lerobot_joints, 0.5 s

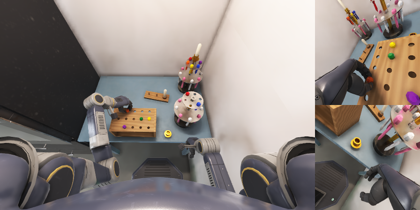R joints -4 -34 1 116 0 -69 4, 213 -190 63, -42 1 -91, 91 0 -42, 41, tips 15 19 124, 24 75 126, 7 74 125, -10 40 66, -22 39 60. L joints -1 9 17 93 31 -84 -62, 454 196 135, 1 0 -100, -69 73 -1, 14, tips 15 -33 124, 24 -62 125, 6 -62 126, -10 -40 62, -21 -40 56. Torso joints 700. Base. Head 0 59. Camera 100 0 786, 52 0 -86, 0 -100 0
{"right_j1.pos": -4.1, "right_j2.pos": -34.0, "right_j3.pos": 1.1, "right_j4.pos": 115.6, "right_j5.pos": 0.1, "right_j6.pos": -69.5, "right_j7.pos": 3.5, "right_grip.pos": 42, "right_thumb_x.pos": 15.1, "right_thumb_y.pos": 18.9, "right_thumb_z.pos": 124.4, "right_index_x.pos": 24.3, "right_index_y.pos": 74.6, "right_index_z.pos": 125.7, "right_middle_x.pos": 6.6, "right_middle_y.pos": 74.2, "right_middle_z.pos": 125.4, "right_ring_x.pos": -9.9, "right_ring_y.pos": 40.1, "right_ring_z.pos": 65.9, "right_little_x.pos": -21.5, "right_little_y.pos": 38.8, "right_little_z.pos": 59.7, "left_j1.pos": -0.5, "left_j2.pos": 8.7, "left_j3.pos": 17.1, "left_j4.pos": 93.4, "left_j5.pos": 30.6, "left_j6.pos": -83.7, "left_j7.pos": -61.9, "left_grip.pos": 15, "left_thumb_x.pos": 15.1, "left_thumb_y.pos": -32.5, "left_thumb_z.pos": 124.3, "left_index_x.pos": 23.5, "left_index_y.pos": -61.7, "left_index_z.pos": 125.1, "left_middle_x.pos": 6.4, "left_middle_y.pos": -61.5, "left_middle_z.pos": 125.6, "left_ring_x.pos": -9.7, "left_ring_y.pos": -40.0, "left_ring_z.pos": 62.1, "left_little_x.pos": -21.0, "left_little_y.pos": -39.7, "left_little_z.pos": 56.1, "t1.pos": 700.1, "forward.pos": 0.0, "left.pos": 0.0, "turn_left.pos": 0.0, "pan.pos": 0.0, "tilt.pos": 58.9}

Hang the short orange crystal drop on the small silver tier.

{"right_j1.pos": -4.1, "right_j2.pos": -34.0, "right_j3.pos": 1.1, "right_j4.pos": 115.6, "right_j5.pos": 0.1, "right_j6.pos": -69.5, "right_j7.pos": 3.5, "right_grip.pos": 42, "right_thumb_x.pos": 15.2, "right_thumb_y.pos": 18.4, "right_thumb_z.pos": 124.4, "right_index_x.pos": 24.2, "right_index_y.pos": 74.6, "right_index_z.pos": 125.7, "right_middle_x.pos": 6.6, "right_middle_y.pos": 74.0, "right_middle_z.pos": 125.3, "right_ring_x.pos": -9.9, "right_ring_y.pos": 40.1, "right_ring_z.pos": 65.4, "right_little_x.pos": -20.9, "right_little_y.pos": 38.9, "right_little_z.pos": 59.1, "left_j1.pos": -0.4, "left_j2.pos": 9.4, "left_j3.pos": 17.0, "left_j4.pos": 95.8, "left_j5.pos": 30.3, "left_j6.pos": -86.4, "left_j7.pos": -60.3, "left_grip.pos": 1, "left_thumb_x.pos": 15.9, "left_thumb_y.pos": -40.6, "left_thumb_z.pos": 122.2, "left_index_x.pos": 22.5, "left_index_y.pos": -56.6, "left_index_z.pos": 124.1, "left_middle_x.pos": 6.3, "left_middle_y.pos": -57.2, "left_middle_z.pos": 124.3, "left_ring_x.pos": -9.7, "left_ring_y.pos": -41.0, "left_ring_z.pos": 57.3, "left_little_x.pos": -20.9, "left_little_y.pos": -40.0, "left_little_z.pos": 52.7, "t1.pos": 700.1, "forward.pos": 0.0, "left.pos": 0.0, "turn_left.pos": 0.0, "pan.pos": 0.0, "tilt.pos": 58.9}
